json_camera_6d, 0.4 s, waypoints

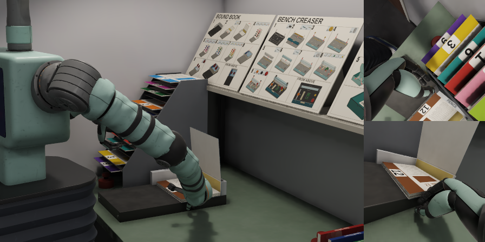R 28 282 1899, -32 70 64, 50 -45 74, 5, tips 13 30 105, 18 48 106, 3 48 105. L -221 73 2039, 76 39 52, 48 -87 -6, 12, tips 13 -27 105, 18 -52 105, 3 -51 105. Base. Camera 1507, 0 -98 -20
{"right": {"position": [0.028, 0.282, 1.899], "rotation": [-0.803, -0.561, 0.204, 0.500, -0.447, 0.742], "gripper": 0.005, "thumb": [0.013, 0.030, 0.105], "index": [0.018, 0.048, 0.106], "middle": [0.003, 0.048, 0.105]}, "left": {"position": [-0.221, 0.073, 2.039], "rotation": [-0.429, -0.300, 0.852, 0.484, -0.873, -0.063], "gripper": 0.012, "thumb": [0.013, -0.027, 0.105], "index": [0.018, -0.052, 0.105], "middle": [0.003, -0.051, 0.105]}, "base": [0.000, 0.000, 0.000]}

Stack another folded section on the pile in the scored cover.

{"right": {"position": [0.025, 0.280, 1.903], "rotation": [-0.803, -0.561, 0.201, 0.498, -0.446, 0.744], "gripper": 0.011, "thumb": [0.013, 0.030, 0.105], "index": [0.020, 0.059, 0.107], "middle": [0.003, 0.049, 0.105]}, "left": {"position": [-0.244, 0.046, 2.116], "rotation": [-0.433, -0.213, 0.876, 0.499, -0.866, 0.036], "gripper": 0.012, "thumb": [0.013, -0.027, 0.105], "index": [0.018, -0.051, 0.105], "middle": [0.003, -0.051, 0.105]}, "base": [0.000, 0.000, 0.000]}
